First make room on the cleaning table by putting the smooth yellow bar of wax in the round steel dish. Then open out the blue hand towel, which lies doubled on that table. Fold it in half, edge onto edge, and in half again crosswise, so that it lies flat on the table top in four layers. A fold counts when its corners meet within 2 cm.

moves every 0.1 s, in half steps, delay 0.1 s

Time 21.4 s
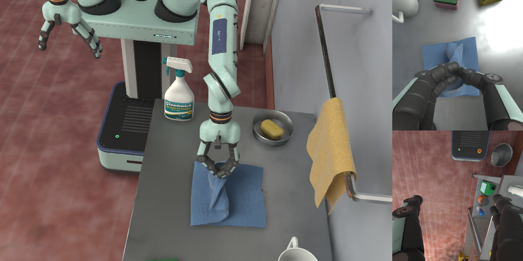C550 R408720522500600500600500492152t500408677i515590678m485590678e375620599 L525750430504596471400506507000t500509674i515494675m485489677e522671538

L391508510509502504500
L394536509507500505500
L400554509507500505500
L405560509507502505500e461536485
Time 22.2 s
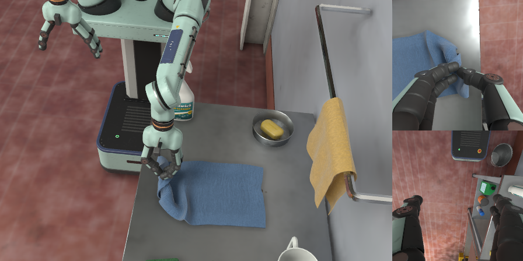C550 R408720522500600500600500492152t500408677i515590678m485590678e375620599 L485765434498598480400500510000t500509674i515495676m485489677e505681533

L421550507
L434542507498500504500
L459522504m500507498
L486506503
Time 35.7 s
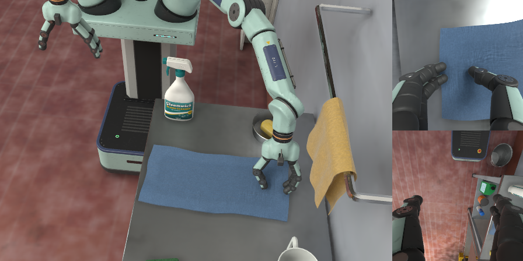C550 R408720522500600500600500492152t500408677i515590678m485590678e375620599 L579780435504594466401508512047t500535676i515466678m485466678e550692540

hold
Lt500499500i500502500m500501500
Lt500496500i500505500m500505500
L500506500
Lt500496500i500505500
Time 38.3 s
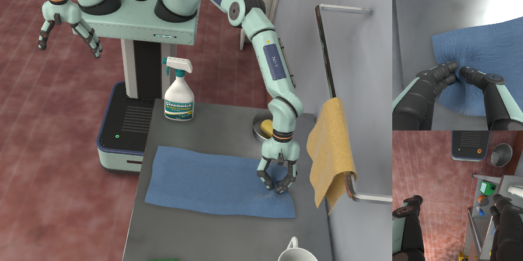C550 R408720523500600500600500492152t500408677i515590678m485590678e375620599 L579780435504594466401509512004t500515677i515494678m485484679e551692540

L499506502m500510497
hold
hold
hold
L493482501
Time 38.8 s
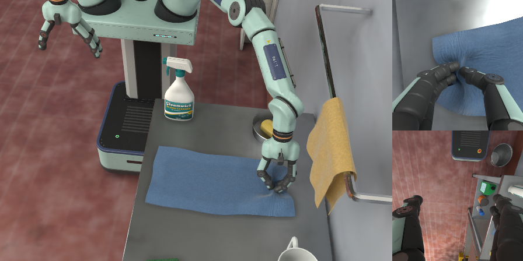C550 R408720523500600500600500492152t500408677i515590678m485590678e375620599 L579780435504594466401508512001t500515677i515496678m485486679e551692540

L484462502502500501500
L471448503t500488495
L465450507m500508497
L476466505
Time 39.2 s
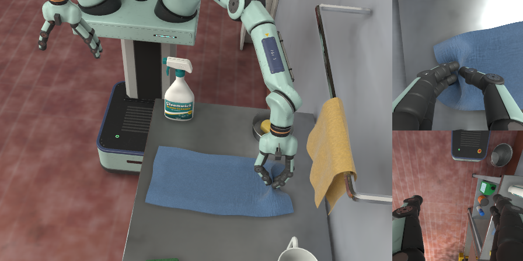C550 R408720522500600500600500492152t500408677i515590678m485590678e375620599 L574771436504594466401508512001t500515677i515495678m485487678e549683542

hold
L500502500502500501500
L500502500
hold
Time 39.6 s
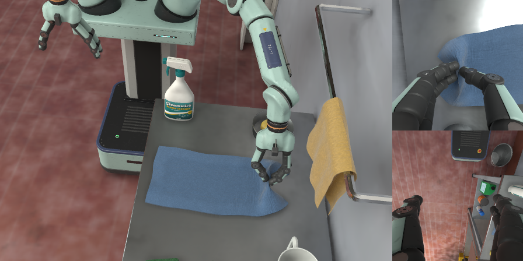C550 R408720522500600500600500492152t500408677i515590678m485590678e375620599 L573770436504594467401508512001t500515677i515495678m485487678e548682542

hold
L475480502504500500500
L450460505506500501500
L428442506508500501500
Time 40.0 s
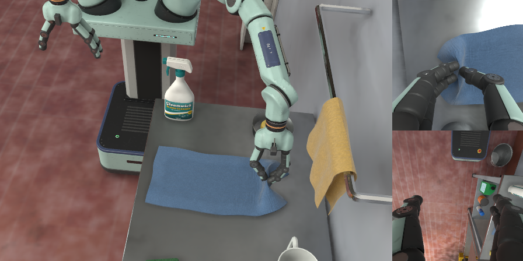C550 R409720522500600500600500492152t500408677i515590678m485590678e375620599 L568766436503595469401507512001t500515677i515495678m485487678e545678542

L424438509511500500500
L421438507511502500500
L421438507513500501500
L417440510513500501500
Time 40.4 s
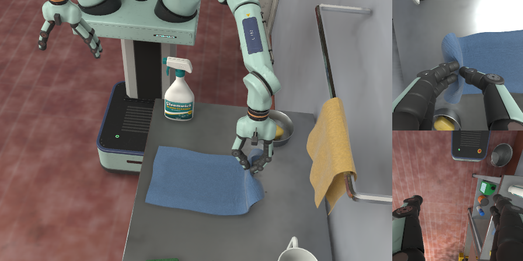C550 R408720522500600500600500492152t500408677i515590678m485590678e375620599 L554755438503597475401506513001t500515677i515495678m485487678e539672542

L413448510513500501500
L408472511513500501500
L405498509514500502500
L409530509514502502500
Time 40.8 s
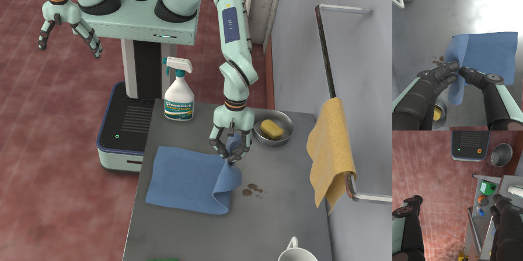C550 R408720522500600500600500492152t500408677i515590678m485590678e375620599 L533747441502599485401504513001t500515677i515495678m485487678e526669539

L418550508513502501500
L431556509512500503500
L442548508510500502500
L468530504
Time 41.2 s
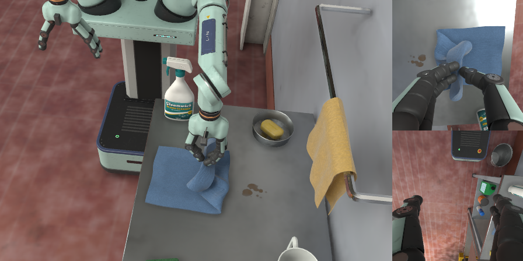C550 R408720522500600500600500492152t500408677i515590678m485590678e375620599 L518757442501600493401502514001t500515677i515495678m485488678e518676535

hold
L500500500
hold
hold
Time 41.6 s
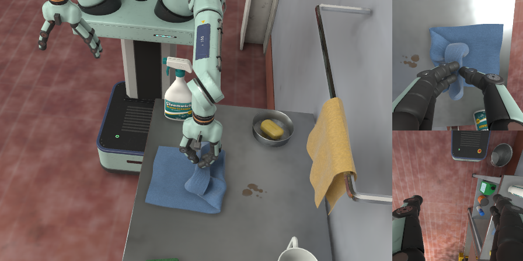C550 R408720522500600500600500492152t500408677i515590678m485590678e375620599 L517758442501600493401502514001t500515677i515495678m485488678e517677535

hold
hold
hold
hold
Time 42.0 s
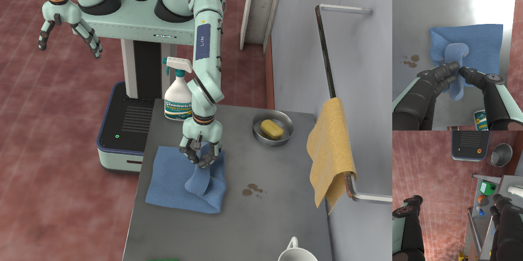C550 R408720522500600500600500492152t500408677i515590678m485590678e375620599 L517758442501600493401502514001t500515677i515495678m485488678e517677535

hold
hold
hold
hold
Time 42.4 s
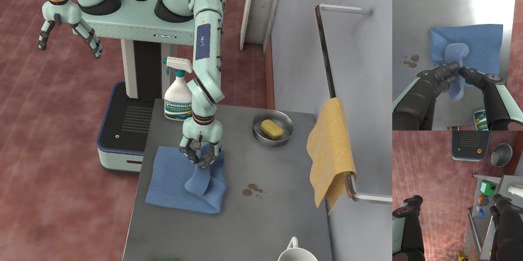C550 R408720522500600500600500492152t500408677i515590678m485590678e375620599 L517758442501600493401502514001t500515677i515495678m485488678e517676535

L481518503
L463534506
L449548507
L447550506
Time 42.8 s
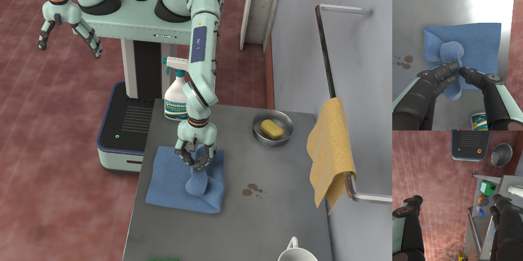C550 R408720522500600500600500492152t500408677i515590678m485590678e375620599 L512763443501600494401502514001t500515677i515495678m485488678e515677535

L447552506e486512496
L452548505e487514494
L461544505
L468536504
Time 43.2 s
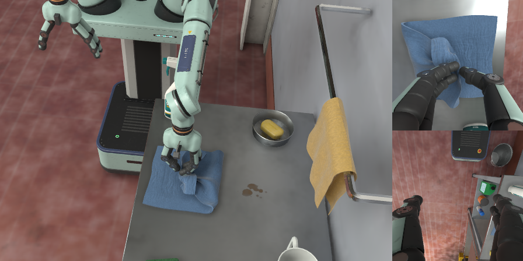C550 R408720522500600500600500492152t500408677i515590678m485590678e375620599 L500774444501600493401502514000t500513677i515496678m485488678e511680533

L483522504
hold
L502504501
Li500505498
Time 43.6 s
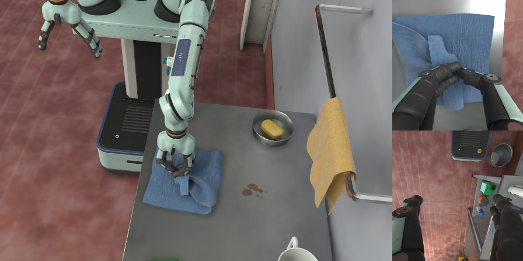C550 R408720522500600500600500492152t500408677i515590678m485590678e375620599 L498777445501600494401502514000t500508675i515499677m485493676e510681533

Lt500494497m500502499
hold
hold
hold
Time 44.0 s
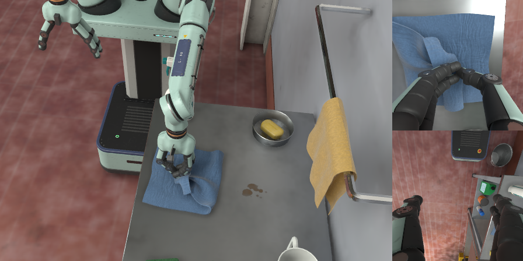C550 R408720522500600500600500492152t500408677i515590678m485590678e375620599 L498777445501600493401502514000t500508675i515499677m485494676e510681533

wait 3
Lt500496498i500502499m500499500
Lt500505500i500492500m500493501
Lt500514501i500481501m500485502
Lt500517502i500480501m500483502
Li500483502
Li500488501
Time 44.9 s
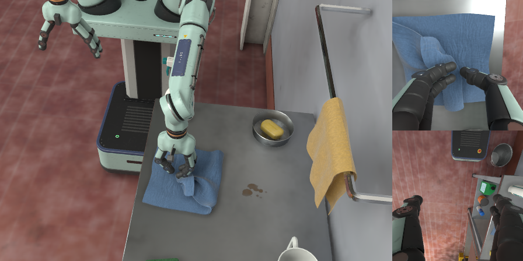C550 R408720522500600500600500492152t500408677i515590678m485590678e375620599 L498777445501600493401502514018t500522676i515482677m485479678e510681533

Li500495500
Li500498500
L500498500
hold
L502484501
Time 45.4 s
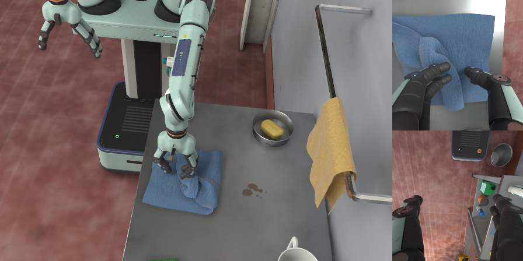C550 R408720522500600500600500492152t500408677i515590678m485590678e375620599 L498777445501600494401502514028t500526677i515475678m485475678e510681533

L502458501
L516438498
L540436493
L567446490501500498500
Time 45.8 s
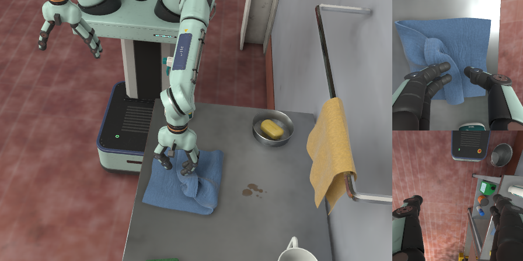C550 R408720522500600500600500492152t500408677i515590678m485590678e375620599 L499770445501600493401502514028t500526677i515475678m485475678e510677534

L587462490
L590472488
L583478490501500498500
L558484492
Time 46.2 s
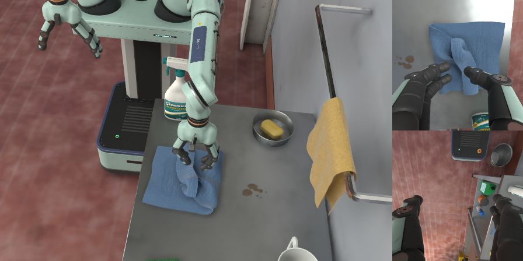C550 R408720522500600500600500492152t500408677i515590678m485590678e375620599 L518760442501600494401502514028t500526677i515475678m485475678e518678534

L528492495
hold
hold
hold
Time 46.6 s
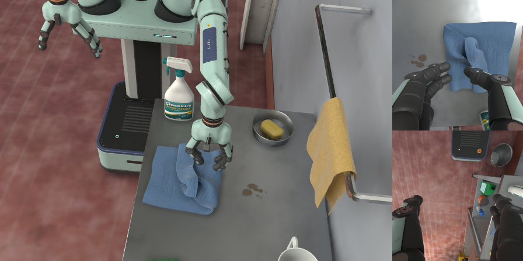C550 R408720522500600500600500492152t500408677i515590678m485590678e375620599 L523759441502600494401503514028t500526677i515475678m485475678e519680534

L501522507503500499500t500498500i500501500m500501500
L504544515504500500500
L507562520506500501500t500493498i500505499m500505499
L508564521504500500500t500499500i500502500m500502500
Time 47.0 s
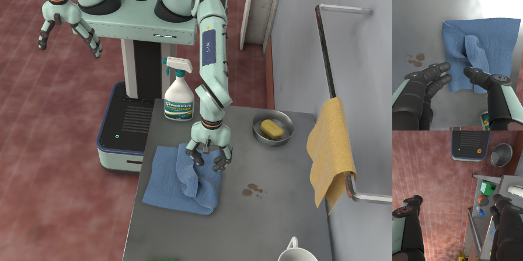C550 R408720522500600500600500492152t500408677i515590678m485590678e375620599 L524765443502600496401503514025t500524677i515476678m485476678e520682534

L507564520504498500500t500501500
L506558518504500500500
L502546510
L501532503
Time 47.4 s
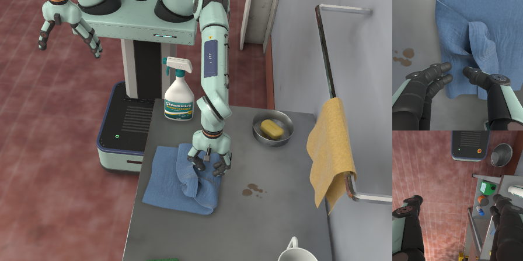C550 R408720522500600500600500492152t500408677i515590678m485590678e375620599 L525778447503600500401503514023t500524676i515478678m485478678e521685533

L500514500
hold
Lm500499500
hold
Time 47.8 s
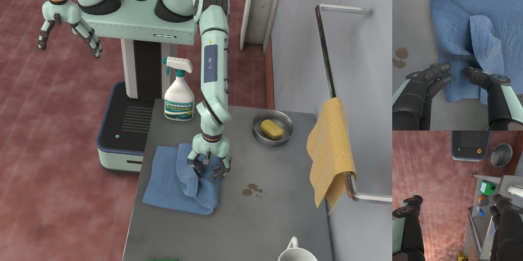C550 R408720522500600500600500492152t500408677i515590678m485590678e375619599 L525780447502600499401503514023t500524676i515478678m485478678e521685533

Lt500501501
Lm500499501
hold
L487506505i500500501m500498501
L465506515
L441504525502498501500
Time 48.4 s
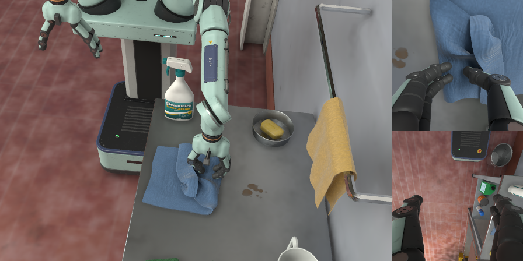C550 R408720522500600500600500492152t500408677i515590678m485590678e375620599 L524780448503600499401503514023t500523676i515477678m485477678e520683533

L430504531t500503501
L430506531
L430506531
L431504529t500504501i500501499
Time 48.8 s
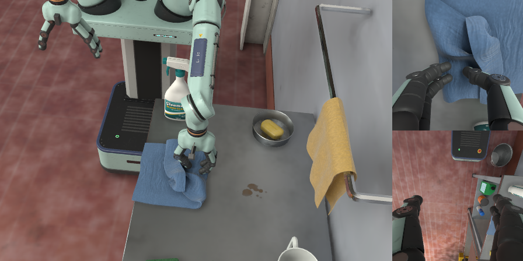C550 R408720522500600500600500492152t500408677i515590678m485590678e375620599 L511780453503600499401503513023t500522676i515477679m485477678e515675535

L430506531m500501500
L428506530t500504501
L430506531i500501500
L431506529502498501500
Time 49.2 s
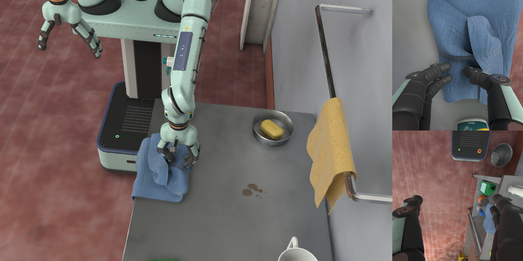C550 R408720522500600500600500492152t500408677i515590678m485590678e375620599 L497780459502600499401502513023t500524676i515477678m485478678e509669537

L430506531t500504501
L431506529
L433506530m500499500
L449506524
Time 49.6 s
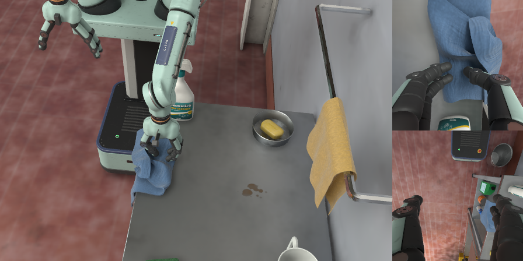C550 R408720522500600500600500492152t500408677i515590678m485590678e375620599 L483780465502600500401502513023t500524676i515478678m485478678e502666539

L472506514
Lm500499500
Li500499500
hold
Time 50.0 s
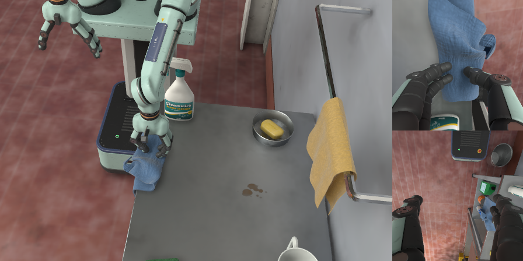C550 R408720522500600500600500492152t500408677i515590678m485590678e375620599 L478780467502600500401502513024t500525676i515478678m485478678e500665540

hold
Lt500502501
hold
Li500499501
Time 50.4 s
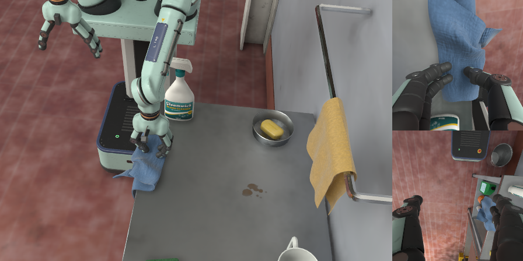C550 R408720522500600500600500492152t500408677i515590678m485590678e375620599 L478780467502600500401502513024t500524676i515478678m485478678e500665539

hold
Li500499501
Lm500499501
hold
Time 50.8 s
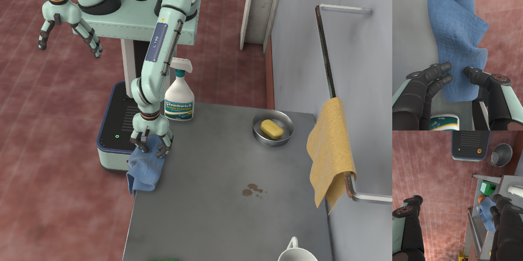C550 R408720522500600500600500492152t500408677i515590678m485590678e375620599 L478780467502600500401502513024t500524677i515478678m485478678e500665539

hold
hold
hold
Li500498500
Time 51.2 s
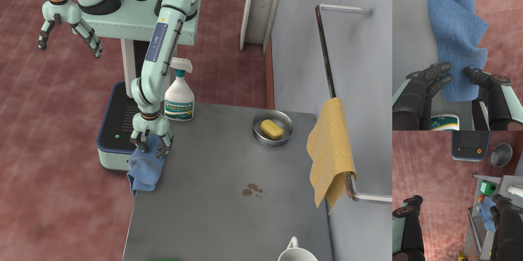C550 R408720522500600500600500492152t500408677i515590678m485590678e375620599 L478780467502600500401502513024t500524677i515478678m485478678e500665539

hold
Li500498501m500498500
hold
hold
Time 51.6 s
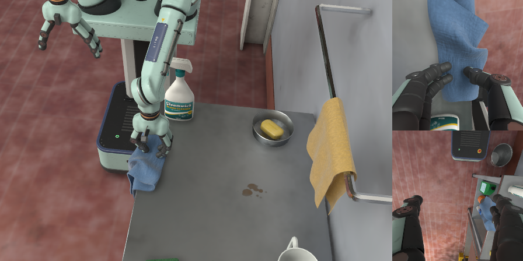C550 R408720522500600500600500492152t500408677i515590678m485590678e375620599 L478780467502600500401502513024t500524676i515478678m485477678e500665539

hold
hold
hold
hold
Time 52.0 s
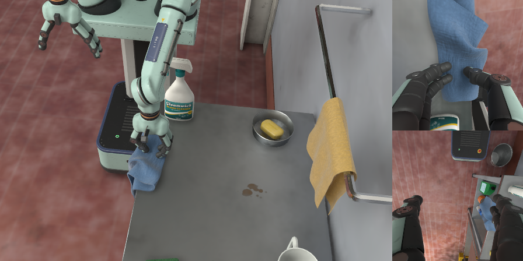C550 R408720522500600500600500492152t500408677i515590678m485590678e375620599 L478780467502600500401502513024t500524676i515478678m485477678e500665539

hold
Lm500499501
Lt500503502
L502506501501500498500
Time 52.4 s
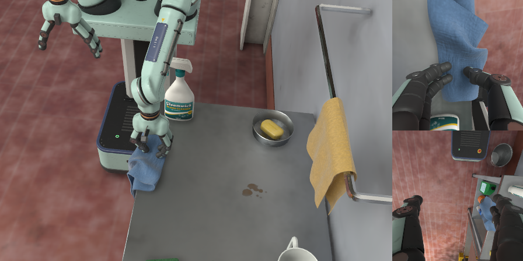C550 R408720522500600500600500492152t500408677i515590678m485590678e375620599 L478780467502600500401502513024t500524677i515478678m485477678e500665540

Lm500499500
L504506502
L524506499i500498500
L549506497t500502500
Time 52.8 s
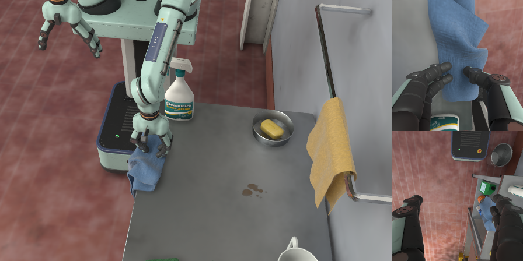C550 R408720522500600500600500492152t500408677i515590678m485590678e375620599 L478780467502600500401502513024t500524678i515478678m485478678e501665540

L568506494
L572506494
L572506494t500496499i500501500m500500501
L570504495501502498500t500496499m500501500
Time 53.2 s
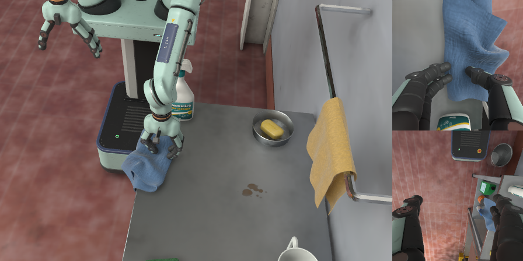C550 R408720522500600500600500492152t500408677i515590678m485590678e375620599 L490780466502600500401502513029t500528678i515476678m485477678e508664540

L570504493t500495498i500502499m500502499
L570504493t500492498i500504499m500505499
L570504495t500492497i500505498m500505498
L570504495t500493498i500504499
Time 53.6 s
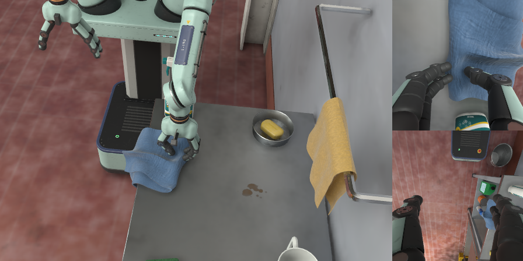C550 R408720522500600500600500492152t500408677i515590678m485590678e375620599 L504780464502600500401502513022t500523676i515479677m485479678e515665540

L570504495t500496499m500502499
L568502494498502499500t500499500i500500501
L566502493t500501501i500499501m500499501
L561504494
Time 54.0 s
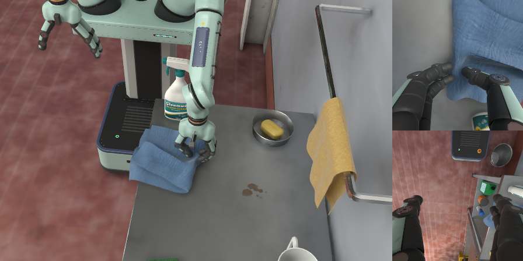C550 R408720522500600500600500492152t500408677i515590678m485590678e375620599 L517780463502600500401502514016t500520675i515481677m485481677e522666540

L541504496
hold
hold
Lt500501500i500499500
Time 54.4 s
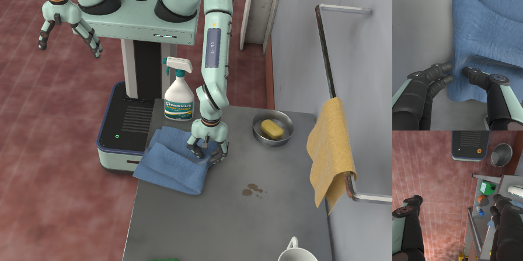C550 R408720522500600500600500492152t500408677i515590678m485590678e375620599 L524780463502600499401502514018t500521676i515481677m485480678e524667540

Lm500499500
L500488500i500498501
L500464500t500504501i500495501m500496501
L493442497t500507501i500493501m500493501
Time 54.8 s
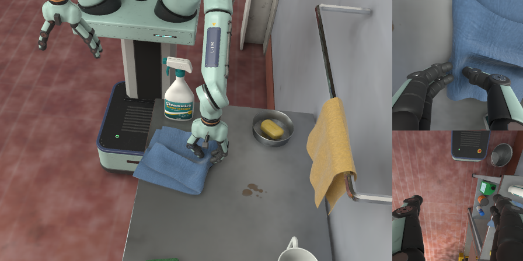C550 R408720522500600500600500492152t500408677i515590678m485590678e375620599 L524779463502600500401502514020t500522676i515480678m485480678e524666540

L482430492500504500500t500508500i500493500m500492500
L463432484502508501500t500505500i500495500m500494500
L443442476502510501500
L429450467502512501500
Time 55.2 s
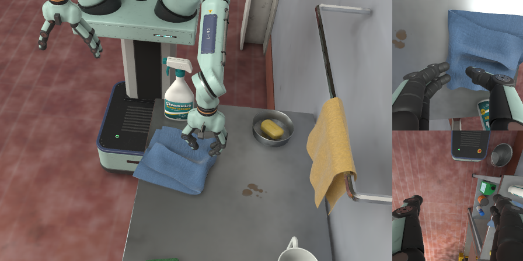C550 R408720522500600500600500492152t500408677i515590678m485590678e375620599 L517764460502600500402502519035t500530676i515472678m485472678e520661542

L424454465502514501500
L429458467502514501500
L436462472501512503500
L454472480499508502500
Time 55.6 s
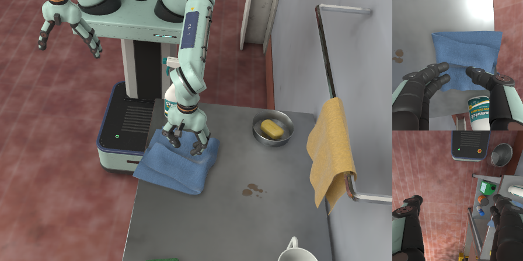C550 R408720522500600500600500492152t500408677i515590678m485590678e375619599 L502755453501600501404501528035t500530676i515472678m485472678e511666539

L478486491
L496498498500502500500
hold
hold
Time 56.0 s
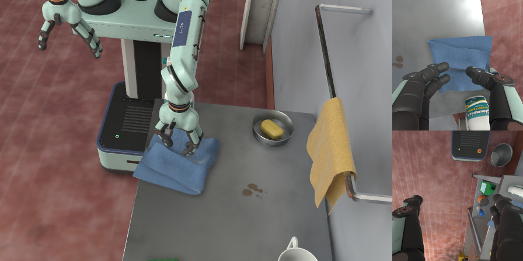C550 R408720522500600500600500492152t500408677i515590678m485590678e375620599 L500753452501600501405501530035t500530676i515472678m485472678e509667538

L483520504500508500500t500502500i500498500m500498500
L466544507500518500500t500506500i500494500m500495500
L452564510498526499500t500507500i500493500m500493500
L449568508498528499500
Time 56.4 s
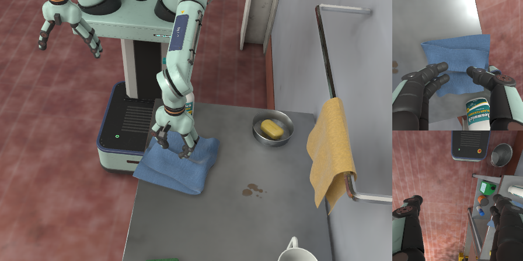C550 R408720522500600500600500492152t500408677i515590678m485590678e375620599 L494761453501600500408501540044t500534676i515467678m485468678e507669538

L455568509498526499500
L466562507498520499500
L481550505
L492540503499504502500
